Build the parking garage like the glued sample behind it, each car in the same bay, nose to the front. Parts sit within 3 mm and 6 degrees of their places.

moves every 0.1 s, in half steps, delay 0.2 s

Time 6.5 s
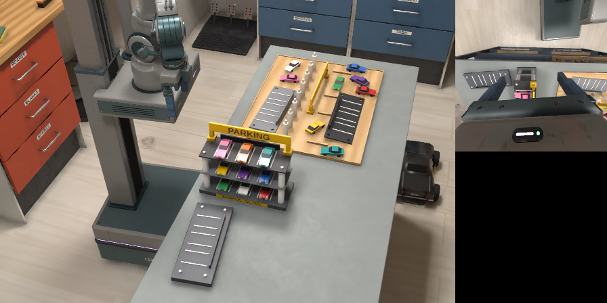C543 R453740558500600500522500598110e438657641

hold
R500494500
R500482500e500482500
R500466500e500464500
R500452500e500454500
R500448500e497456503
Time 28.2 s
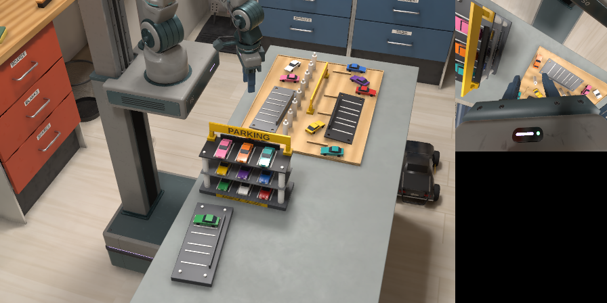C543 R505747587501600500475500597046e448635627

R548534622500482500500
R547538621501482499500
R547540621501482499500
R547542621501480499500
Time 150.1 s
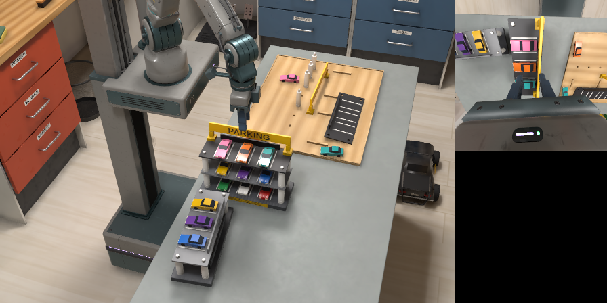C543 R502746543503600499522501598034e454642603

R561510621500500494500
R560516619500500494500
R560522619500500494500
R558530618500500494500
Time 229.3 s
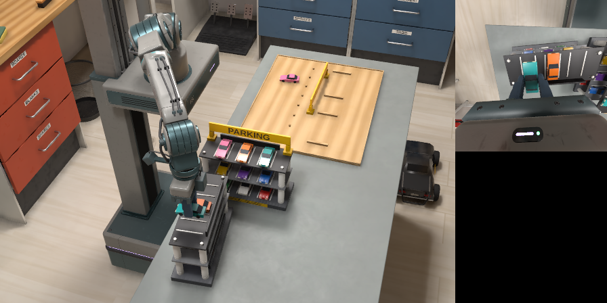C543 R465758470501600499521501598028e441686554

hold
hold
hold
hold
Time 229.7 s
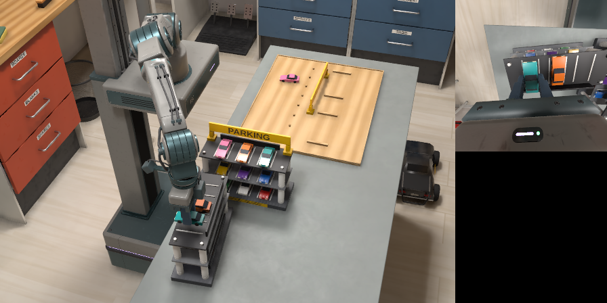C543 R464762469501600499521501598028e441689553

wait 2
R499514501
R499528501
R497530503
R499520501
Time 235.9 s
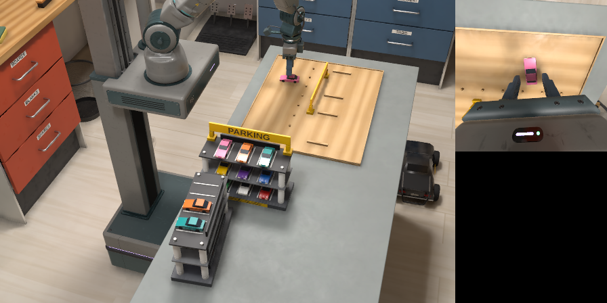C543 R543795676501600501519499598046e506665642

hold
hold
R499520499
R499540499
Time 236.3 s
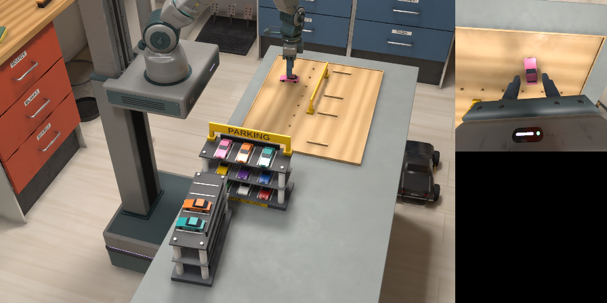C543 R543796676501600501519499598046e506665642

R500542500
R500528500
R500514500
R500508500
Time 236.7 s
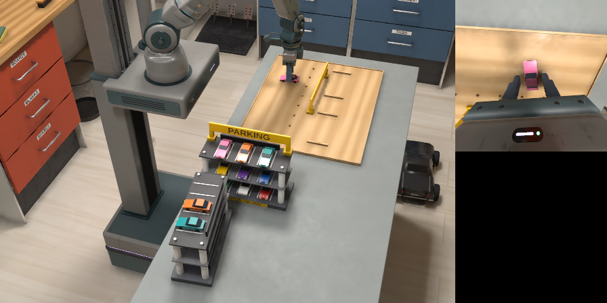C543 R543802676501600501519499598046e509668644

R501504499
hold
hold
R500500500500502500460
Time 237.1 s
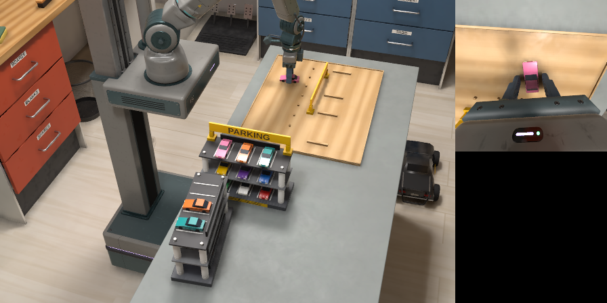C543 R543804676501600501519499598046e510670644

R500500500500502500460
R500500500500500500463
hold
hold
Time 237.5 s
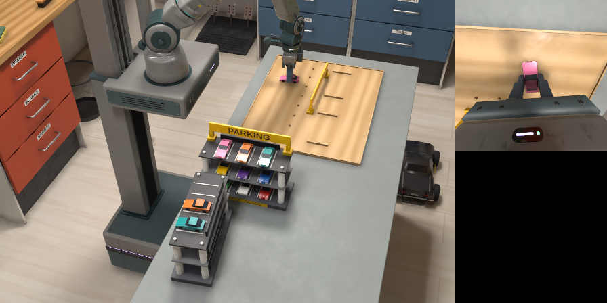C543 R543804676501600501520499598028e510670644

hold
R499482499
R496462493
R485440466
R474430435
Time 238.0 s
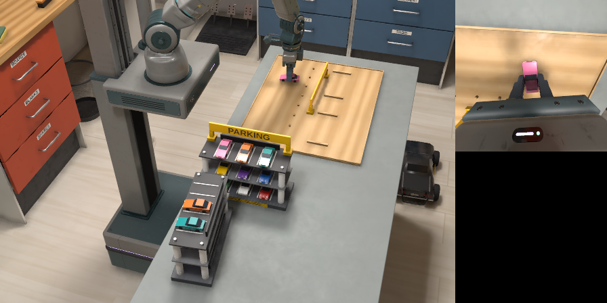C543 R543802676501600501520499598028e509669644

R463432406e435440426
R456438393e430444420
R453444388
R455446386
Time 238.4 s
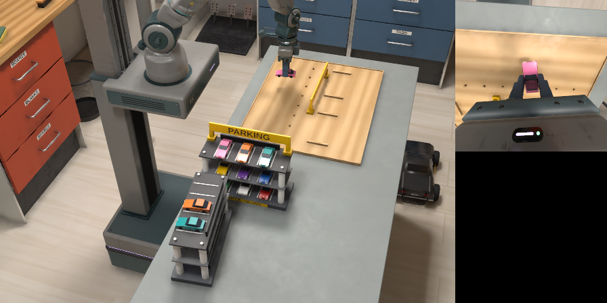C543 R537788661501600501520499598028e499658634

R455448386
R455446386
R453446388
R453446388500502500500
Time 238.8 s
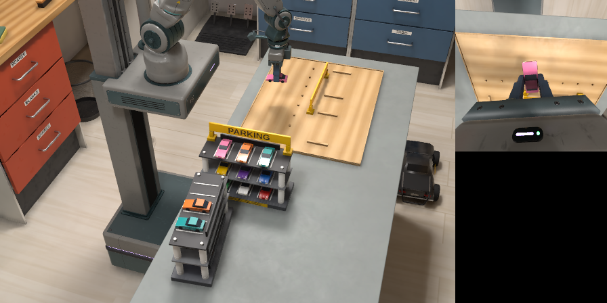C543 R528777638501600501520499598028e481648620

R455446386
R455448386
R455450386
R453450385499500501500
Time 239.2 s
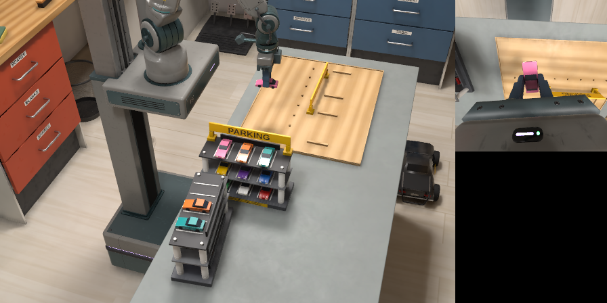C543 R518766614502600501520499598028e462640616

R452452383e452490501
R453456382e460496495
R453460382e470500488
R453464382
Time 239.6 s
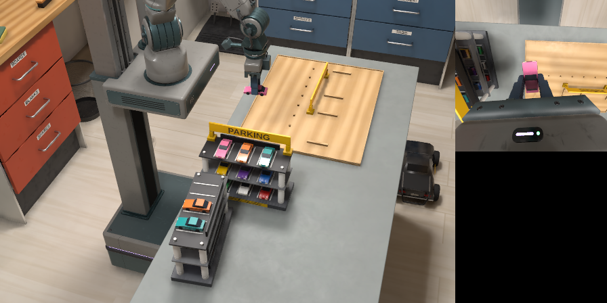C543 R508755590501600500520499598028e450637617

R452470380
R450476376
R450482376
R450486376
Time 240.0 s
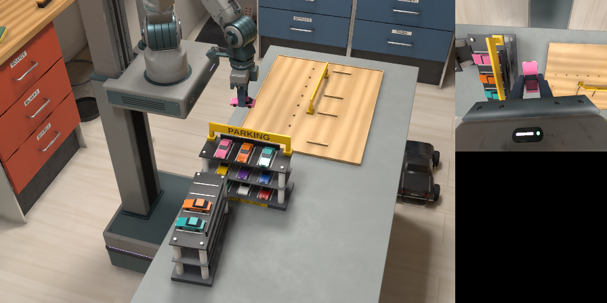C543 R498748565501600500520499598028e444638613

R450492376
R450498376e479532427
R450506376499502501500
R452512378
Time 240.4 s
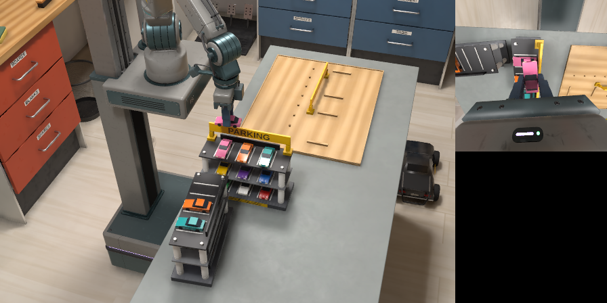C543 R487746539501600500520499598028e441642601

R453520382
R456530387
R462544404
R471552424
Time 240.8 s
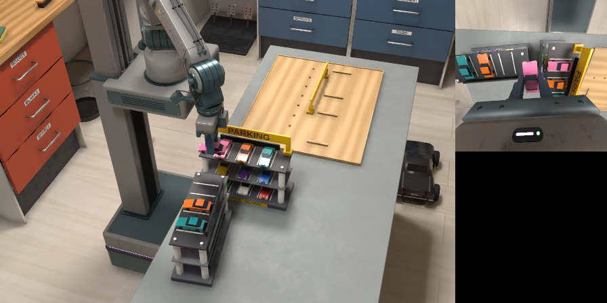C543 R477749514501600500521499598028e437650585

R482552455
R493544479
R500528494
R501512499
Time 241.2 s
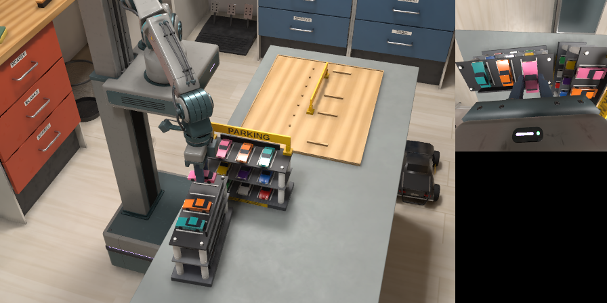C543 R471759501501600500521500598028e436661572

R501504501
hold
hold
hold
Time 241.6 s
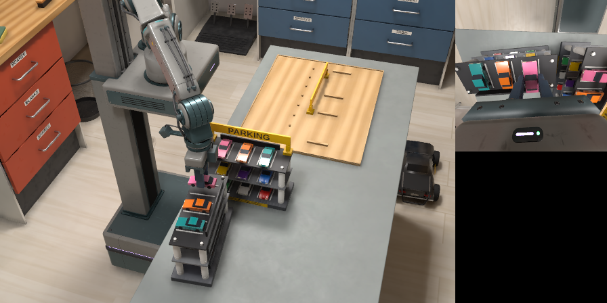C543 R471762500501600500521500598028e436663570

hold
R499514501
R500530500499502499500
R500532500
R500520500
R501510501
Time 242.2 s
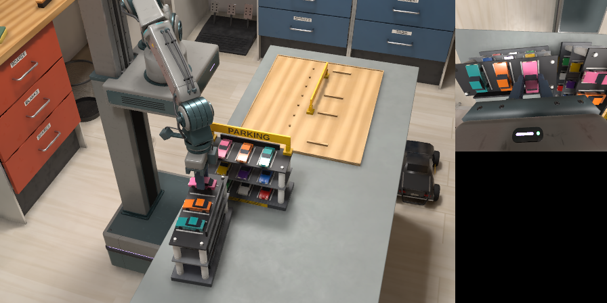C543 R471765500501600499522500598028e436664570

R501506501e493506496
R500504500e493504496
hold
hold
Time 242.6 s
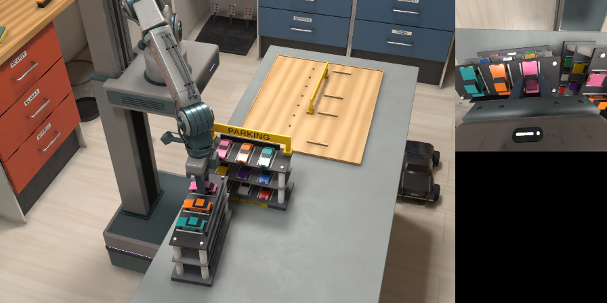C543 R472768500501600499522501598028e436665569

hold
R500502500500500500515
R500502500500500500514
hold
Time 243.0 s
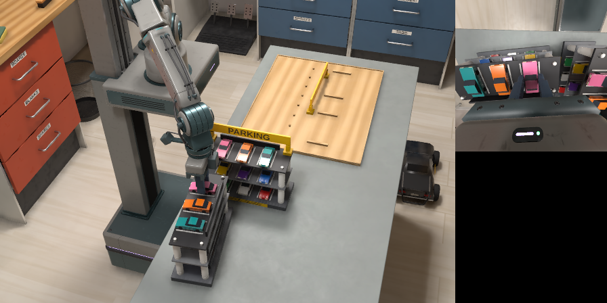C543 R471768500501600499522500598028e436665568

hold
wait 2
R501482501
R504460507500498500500
R514440525500492500500
